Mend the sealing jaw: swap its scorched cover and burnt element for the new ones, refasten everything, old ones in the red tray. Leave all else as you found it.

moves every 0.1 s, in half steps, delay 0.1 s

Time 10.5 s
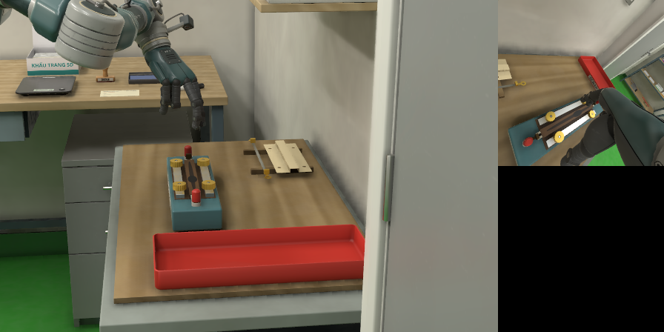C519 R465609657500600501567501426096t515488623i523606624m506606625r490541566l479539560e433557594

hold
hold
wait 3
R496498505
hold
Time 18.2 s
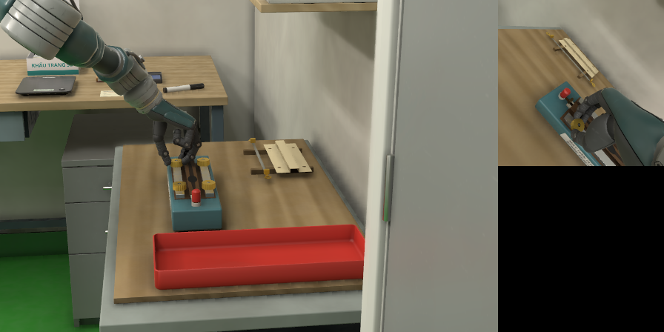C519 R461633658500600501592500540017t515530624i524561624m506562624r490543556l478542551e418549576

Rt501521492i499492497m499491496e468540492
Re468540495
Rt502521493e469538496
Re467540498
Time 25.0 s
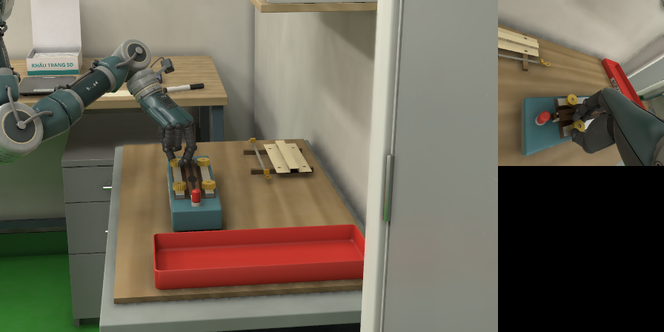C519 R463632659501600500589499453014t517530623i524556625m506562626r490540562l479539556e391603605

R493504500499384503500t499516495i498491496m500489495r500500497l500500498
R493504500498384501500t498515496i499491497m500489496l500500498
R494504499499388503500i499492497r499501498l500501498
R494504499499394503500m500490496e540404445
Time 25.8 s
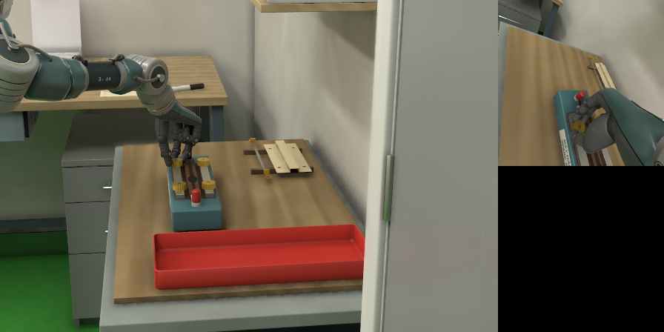C519 R461632659499600499549501587015t516529624i524555625m506561625r490541557l479541551e403567574

R503502498501410502500t498515495r500502499
R503502501501402502500
R503504501501394502500
R504502502500388500500
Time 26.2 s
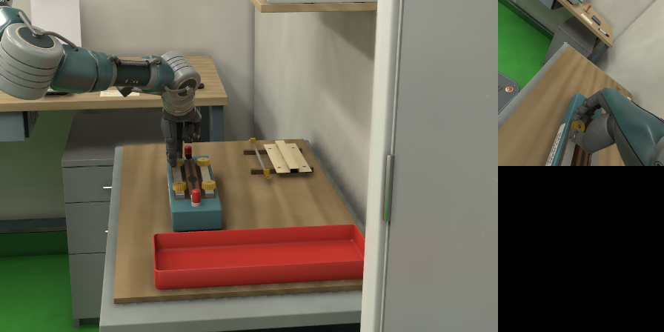C519 R461632658500600499487501599015t517529624i524556625m506561625r490543556l478541551e412565579

R502502503500384500500e573506574
R503502505501382502500
R503502505501382502500t496515496m500491497
R502502506501384502500t496513497i498494498m500493498
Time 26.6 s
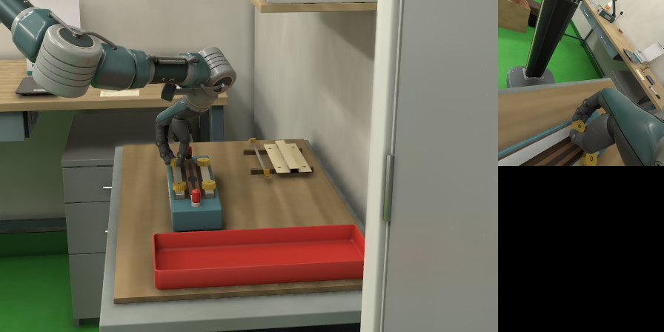C519 R461632657500600499419501559015t518529624i524556625m506561625r490543556l478541551e426567593

R500502507500384500500t498505499i499497499m500497499e551486567
R501502509500388500500t500499500i500500499m499500500e553460556
R498502508501456502500t500499500i500501500m500501500e534456523
R498500508501546502500t498498500i500501500m500501500
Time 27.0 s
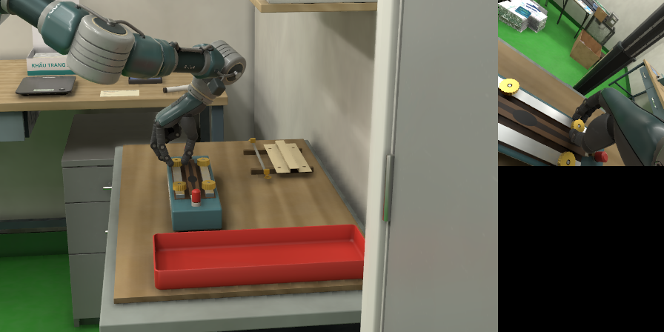C519 R461632657501600499402501481017t519528624i525558626m506562626r490543556l478541551e437563606

R497500507503600501500t499498500i499500500m500502500
R496500505503612501500t499496500i499502499m500505500
R498500504503614501500t499495500i499508499r500499502l501498502
R498500504503616501500t498496500i499508498r500498506l500498505
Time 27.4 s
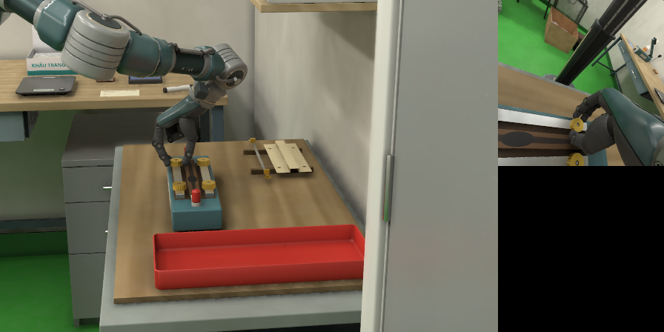C519 R461633658500600499406501533023t517525624i525562626m506565626r490543556l478541551e433563598

R498500501502616499500t498496501i499505500m500500499r500498504l500499504e435494423
R501498502502614499500r500497504l500500503
R507498503502610499500t502502501i500501501r500499506l501500505
R509498503502604499500t502506500i500499500r500500505
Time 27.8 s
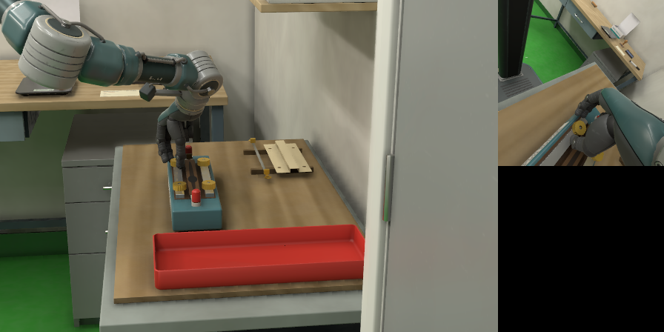C519 R460633658499600499461501592037t513520624i524569625m509574627r490540561l478540555e419562582

R511500502501596497500t502513498i499496499m497490497r500501501l500500501
R512498500501586494500t502518496i499492498m497486496r500500497l500500497
R515498497501580494500t500499500i500501500m497494499r500500501l500500501e458510480
R514498496501580497500i501503501m497494498l500500502e450538490
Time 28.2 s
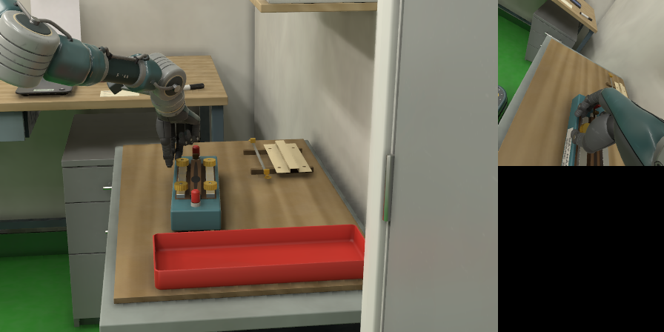C519 R459633659498600499527501596022t515532623i523565624m510573626r490540564l479539558e410559574

R501502502500582500500m499501500r500500502l500500502e445566503
R498500501499586498500t500498501i500500501m498499500e443580516
R499500498499596498500t500505500i500495500m499499500
R499500496497608499500i500494500m499498500
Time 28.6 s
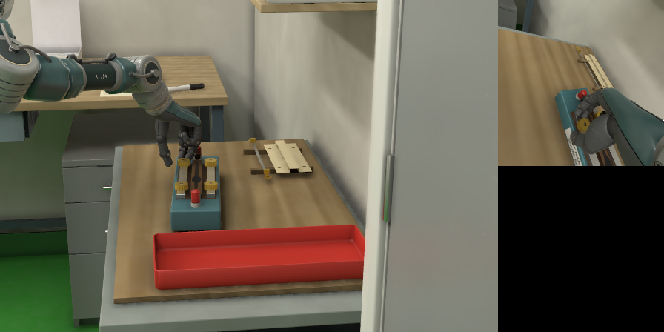C519 R461632659499600501576500566029t515526624i524568626m507572626r490540566l478539560e399571575

R499502496497614499500t500506500i500494500m499497499
R496502498497616499500t500504500i500499500
R495502496497616499500t500504500m499496498
R492502496497614502500t500504500
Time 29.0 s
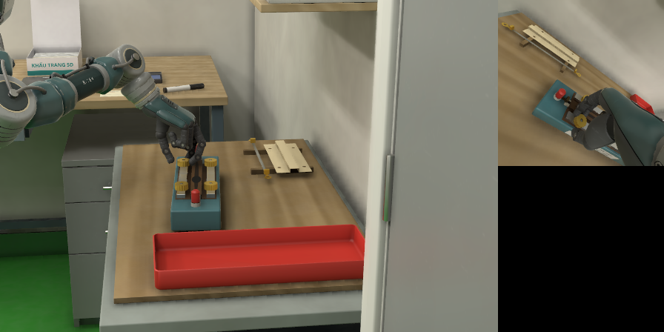C519 R463632659500600501600500492024t515533624i526567627m507576627r490540566l478539560e395590589

R490502499497582502500t500504500m500498499
R489500502497538502500t500504500
Rt500504500i497491498
Rt500504500
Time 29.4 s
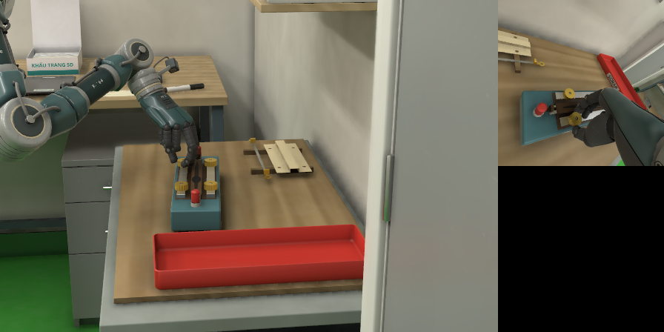C519 R463632658501600501579500438021t515537624i526573627m506573625r490540566l478539560e396602606

Rt500499500m500494500
Rt500485500i498495498m500497500
Rt500481500i498498498m500501500
Rt500485500i498498498
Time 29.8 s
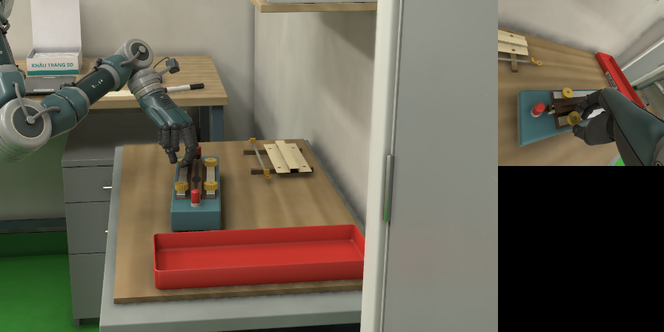C519 R462632657501600500578499437020t515536625i525573627m506569625r490540566l478539560e396602606

R496500508i498496498
hold
hold
Ri500494499
hold
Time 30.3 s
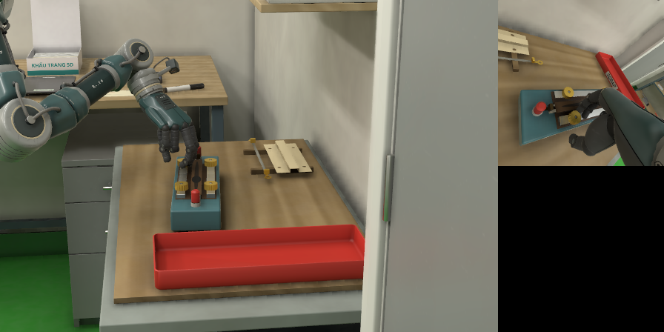C519 R462632658501600500578500437038t515521625i524574625m506572625r490540566l478539560e396602607

Ri500494499
Ri500493499
hold
R497488507i499492499
R498476508t500501500i499496500m500499500
R507468507t500505499i500498500m500498500
R518468505500498500500t500501500m500499500
R518484502
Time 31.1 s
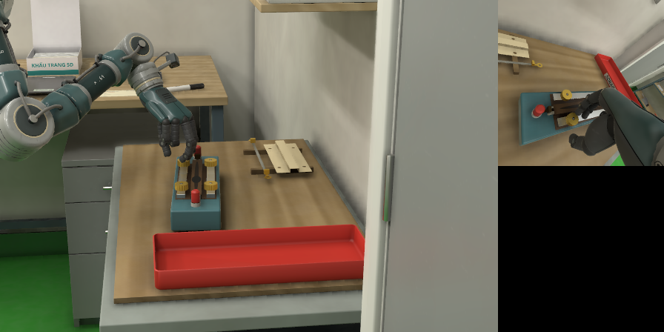C519 R463628658500600500578500438034t515522624i523570625m506572625r490540566l478539560e398602607

R511508502e507494496
R504514502
hold
R499500503502500499500
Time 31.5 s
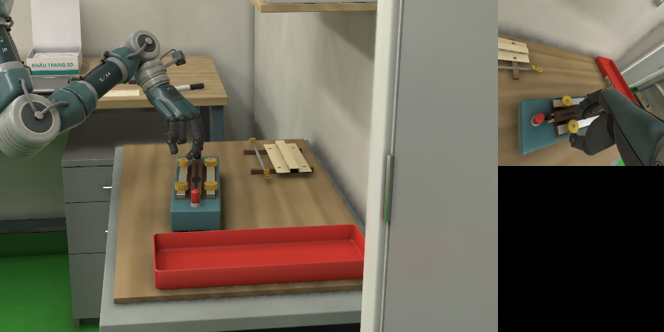C519 R466628658500600500579500438034t515522625i524572625m506571625r490540566l478539560e400601607

hold
hold
R497506502
R497514502
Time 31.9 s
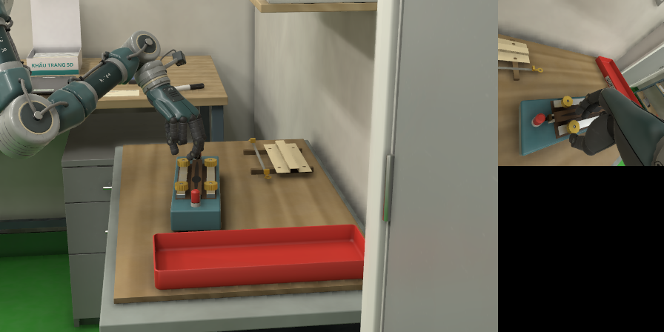C519 R466628658501600501579500438034t515522625i524572625m506571625r490540566l478539560e400601607

R497520502
R497518502
R497510502
hold
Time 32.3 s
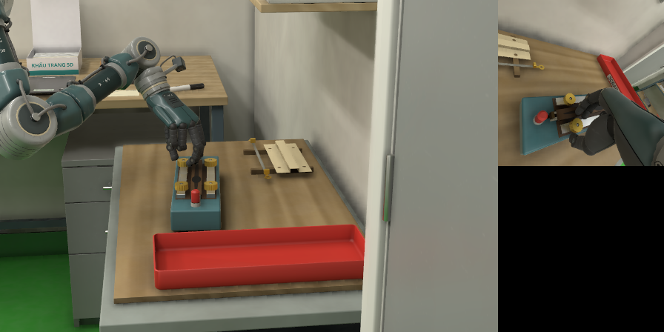C519 R466632658501600501579500438034t515522625i524572625m506571625r490540566l478539560e398601607

R498500501
Rt500503500i500498500m500497500
Rt500506500i500496500m500495500
Rm500495500
Rt500505500i500496500m500495500
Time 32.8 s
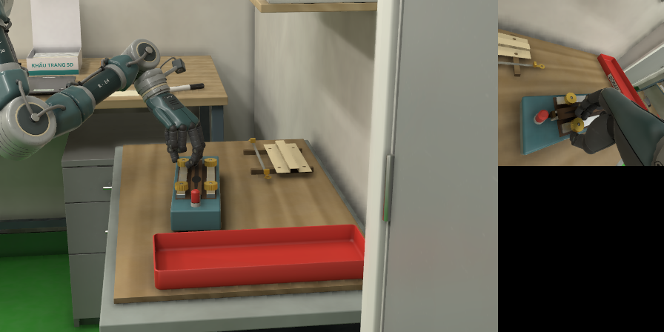C519 R466632658501600501579500438027t515526625i524569625m506568625r490540566l478539560e398601607

Rt500505500i500496500m500495500
Rt500505500i500496500m500495500
Rt500499500i500496501m500500499
Rt500499499i500496500m500500499
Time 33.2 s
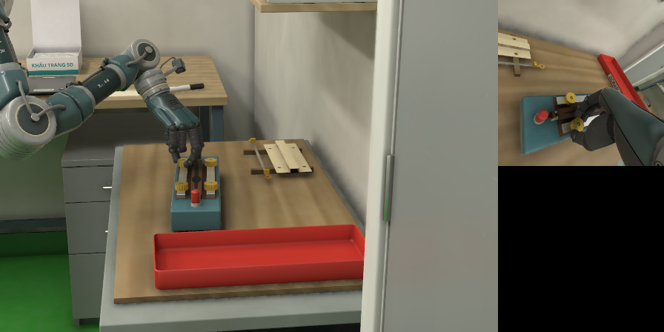C519 R466632658501600501579500438020t515529625i524564625m506564626r490540566l478539560e398601607

Ri500494500
Rt500506499i500498499m500498500
Rt501513497i499496498m500495498r500501498l501500498
Rt502518495i498493497m500493497r500500497
Rt501514496i499494498m500495498l501500497
Rm500494498r500500497
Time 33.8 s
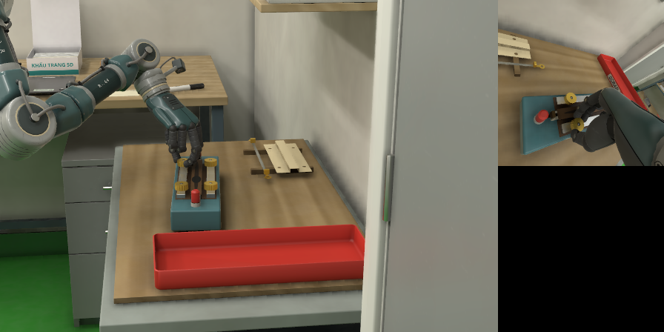C519 R466632658501600501579500438018t515530624i524562625m506564625r490540564l479539558e398601607

Ri499493498r500500497l500500498
R498498501r500500497l500500498
Rt501514496r500500497l500500498
Rl500501498
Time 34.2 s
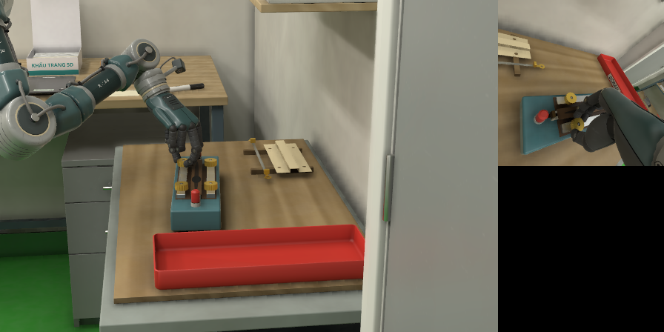C519 R466632658501600501579500438018t515530624i524562625m507564625r491540561l479539555e398601607

Rr499501497l500501498
Rt501515496m499493498l500501498
R500498500l500501498
Ri498492498m499493497r500501499
Rt501516495m500493497l500501499
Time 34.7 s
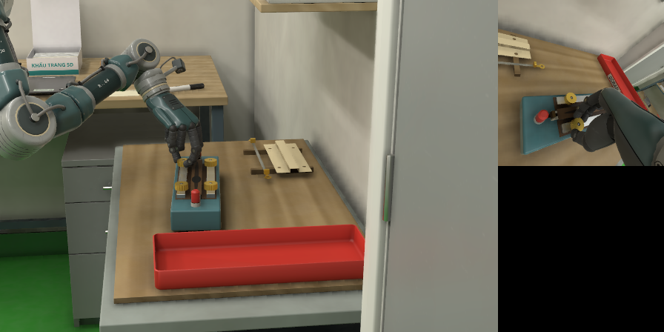C519 R466632658501600501579500438018t515530624i524562625m506563625r490541557l478541552e398601607

Rr500502499
hold
R498498501500476500500t502518494m500493497
R498498501500430500500
R498498501499398498500e489432388
R498498501499386498500
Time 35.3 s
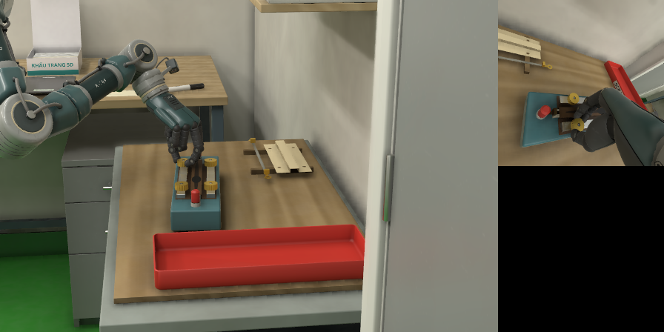C519 R466632658500600501590500457017t515530624i523561625m506563625r490543556l478542551e397598601

R498500501500384500500
R498500504500384500500t499518494i499492497
R497500502500390500500
R498498504502400499500e538410456
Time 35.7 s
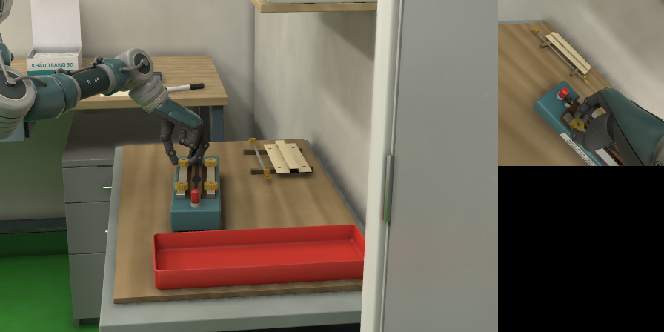C519 R465633658500600500593500537017t516530624i523561625m506563625r490543556l478542551e397580580

R498498504503410501500e552408470
R498498501503416501500e556420487
R500498500500422500500
R500500500500424500500
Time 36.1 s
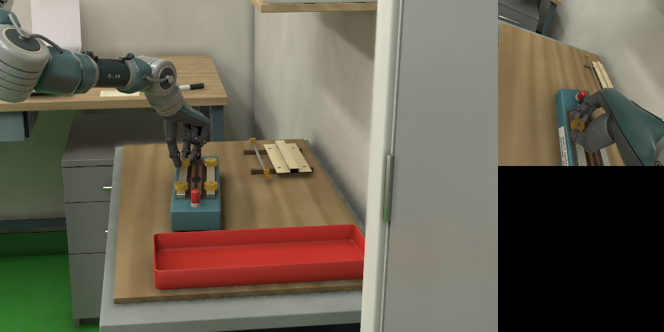C519 R465633658500600500549500587017t515530624i524561625m506563625r490543556l478542551e407563574

R499500503500416500500
R499498503502404499500
R499500503501396502500
R498500504501390502500e567510566
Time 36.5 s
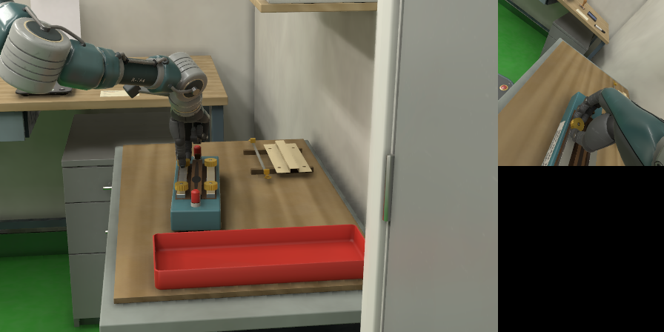C519 R465633658501600500491501600017t516530624i524562625m506563625r490543556l478542551e415563579

R498498504500386500500
R496498505500384500500t499517495
R495500503498384501500
R495500503498384501500t499516495e556492578
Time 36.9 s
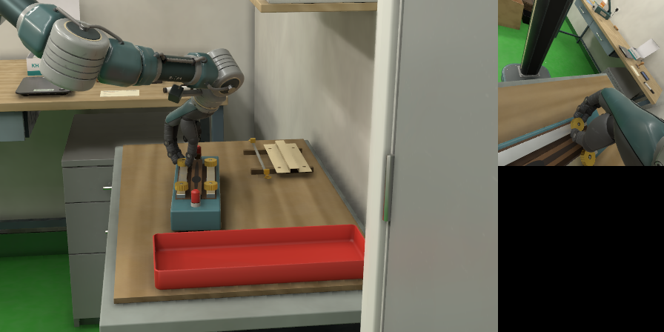C519 R465633658501600501422500562017t516530624i524562625m506563625r490543556l478542551e428565593

R495498503497384499500t499508498i500496499m500497499
R497498502497384499500t501500500i500501500m500501500e541484562
R497500502498440501500t500499500e529474534
R495500503498530501500t500499500i500502500m500502500
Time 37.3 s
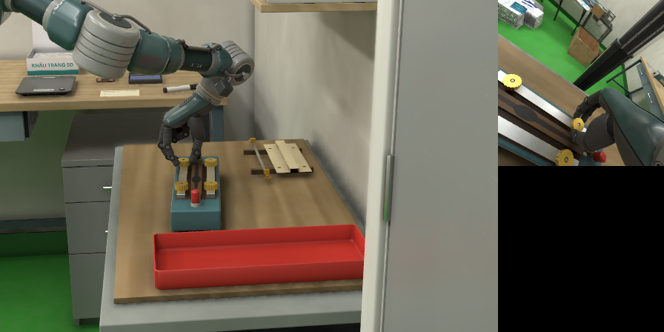C519 R465633658501600501401501484019t516529624i524562625m506564625r490543556l478542551e438562607

R497500502500592500500t499499500i500502500m500502500
R497500502501612502500t499498500i500503500m500503500
R497500502501614502500t500498499m500502500
R497500502502614499500t500498499
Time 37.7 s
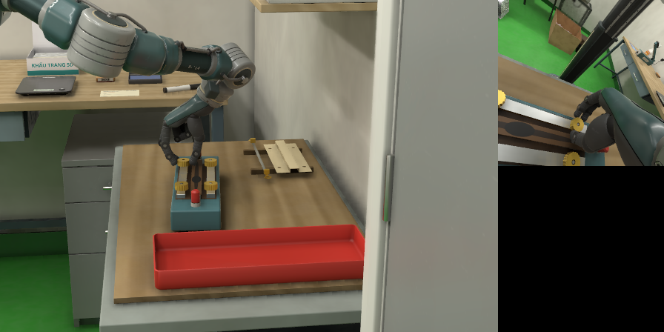C519 R465633658500600500404500529024t515527625i524565625m506566625r490543556l478542551e435562601

R498500501502616499500
R498498501502616499500i500501500r500500503l501498502e433490424
R499498503502610499500t500500501r500499504l501498503
R498498504502602499500i500501500m500501501r500498507l501498506
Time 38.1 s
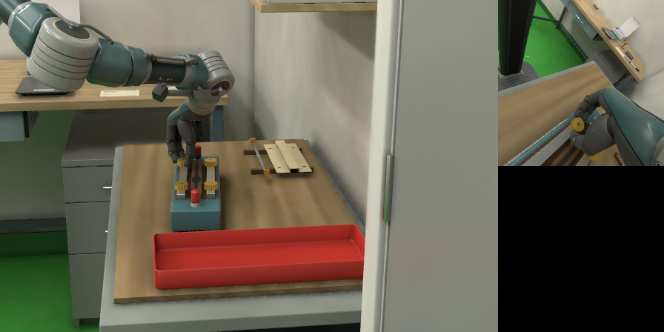C519 R465633658500600499458501591027t515525624i524567625m506567625r490543557l478541552e422563585

R498500504502594499500
R497498502502586499500r500500503l500499503
R497498502502578499500r500500502l500500502
R498498504502576499500r500500502l500500502e460526486
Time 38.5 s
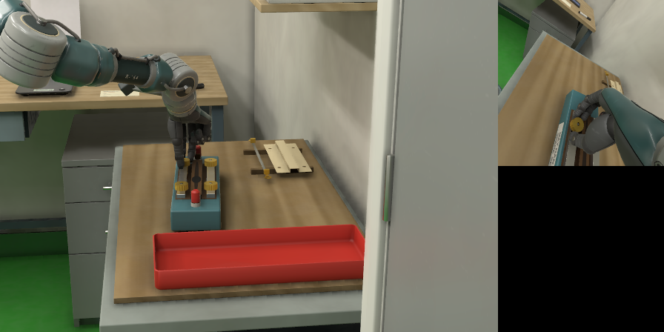C519 R465633658500600500526500597028t515525625i524568625m507568626r490541563l479539557e412559575

R496500505503578501500e448560498
R498500504500580500500r500499501e444582513
R498500501500588500500e449588528
R500500500500602500500r500500501
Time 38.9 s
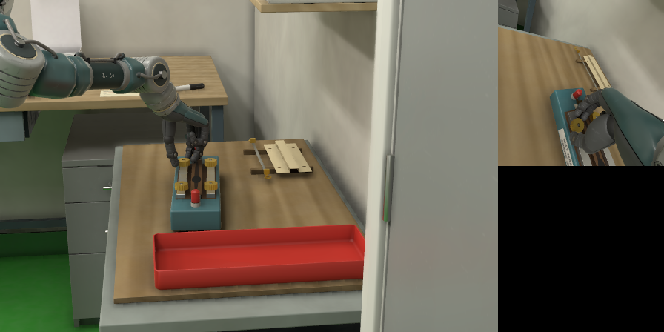C519 R465632659500600501573500568028t515525625i524568625m506568626r490541565l478539559e402569575

R500500500499612498500t500506500i500495500m500494500
R500498500499616498500
R498500501498616501500t500506500i500495500m500494500
R498500501498616501500t500500499i500495500m500494500
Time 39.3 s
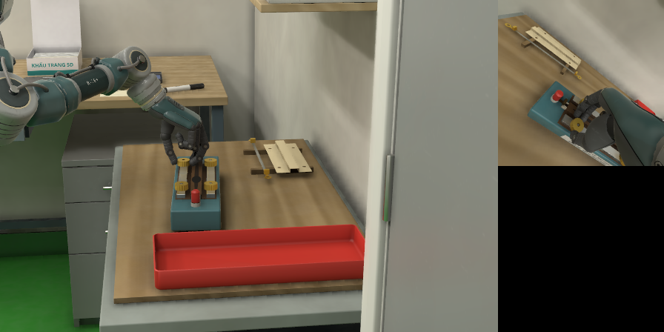C519 R466632658501600502600499498022t515528625i524564625m506564626r490540566l479539559e396589587

R498500504498600501500i499500500m500494499e520558607
R498498504498570501500t502509498i499498499m500497498r500500499
R497498502498544501500t503517496i499496498m500495497r500500497l500501498
R497498502498534501500t504523494i499492497m499492496l501500497
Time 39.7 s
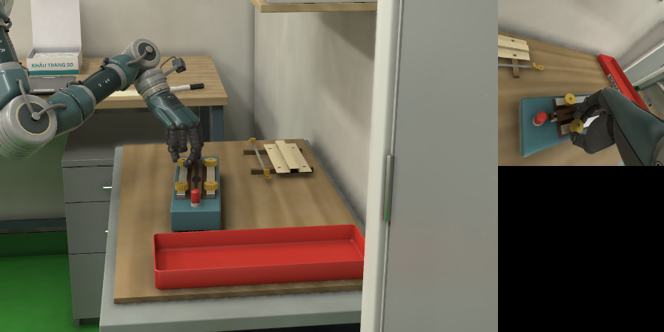C519 R466632658501600501575500434020t513526624i524562625m507561626r490540566l479539559e399601608

R499498503498532501500m499491496r500500497l501501497e504516546
R503494508500530500500t503520494r500500497l501501498e467542591
R499496503498530501500r500500497l500500498e437554627
R496500501499528503500t505520494r500500497l500500498e451538608
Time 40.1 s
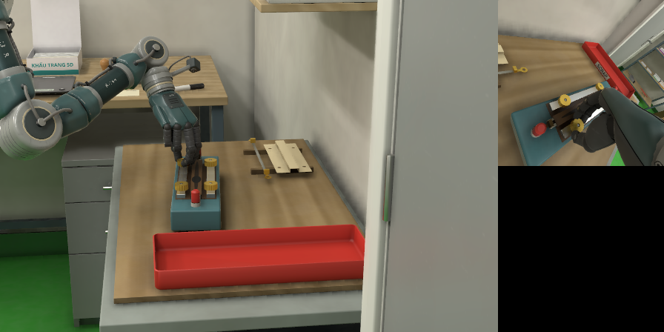C519 R466632658502600501558500418018t513529625i524561625m506562626r490540562l479540556e397607620

hold
R497498499498504501500r500501497l500501498
Rt503517495l500501498
Rt502515496i499494499m500493497r500501498l500501498
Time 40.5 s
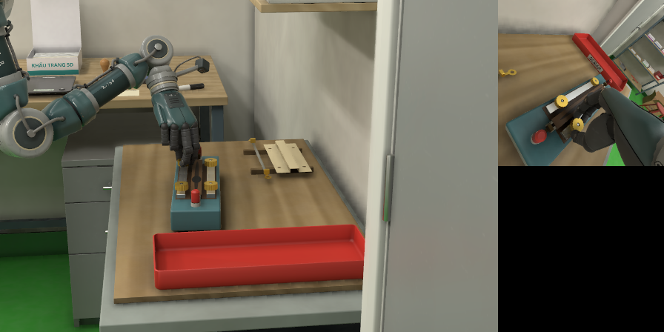C519 R466632658500600501547500412018t514529625i524561625m506562626r490541559l479540554e391612633

R498498501500484500500t502518495i498493498m500492496r499501498l500501498
R498500501500440500500t502520494i498492498m500491496
R498500501500402500500t502518495m500492496r500501499
R499500503500388500500t502519494r500501499e475470371
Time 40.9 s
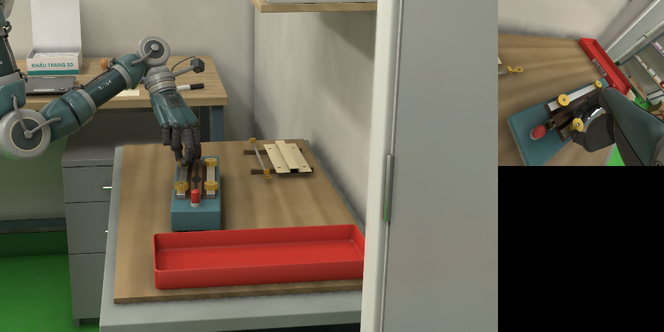C519 R466632658500600500562500422018t515529625i523562625m506561625r490542556l478542551e389611628

R499500503500386500500t501520494
R498500504500384500500i499491497
R498500504502384499500t500520494
R498500504502384499500
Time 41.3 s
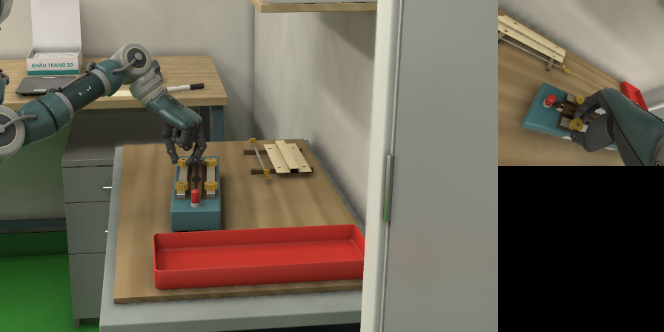C519 R466632658500600500600500492018t516529625i523562625m507561625r490543556l478542551e385603602

R496500505502388499500
R498500504500396500500
R498500504501402502500e555418449
R497500502503404501500e563426468
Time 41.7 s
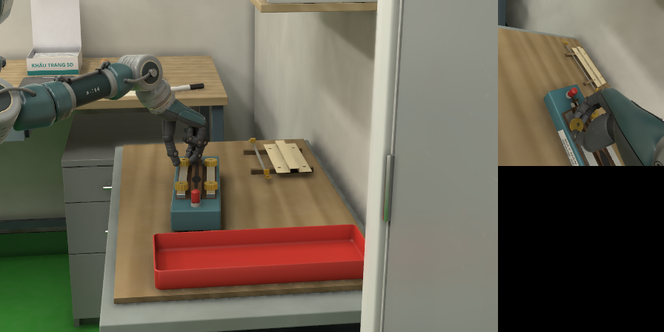C519 R466632658500600499575500567017t514529625i524561625m507561625r490543556l478542551e392585582

R497500502503406501500e568436487
R497500502500402500500
R497502502500394500500
R495502503500386500500
